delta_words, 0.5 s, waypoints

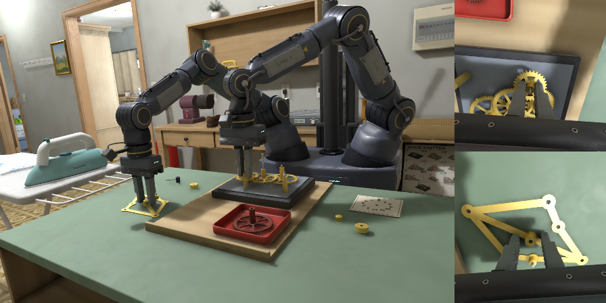R -242 294 798, 0 100 0, -85 0 53, 30. L 27 235 781, 0 100 0, -85 -1 53, 11. Base. Camera 311, -2 22 97, 100 8 0

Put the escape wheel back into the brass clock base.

R right 0 tipaway 0 close 30 L right 0 tipaway 0 open 15 B500500500
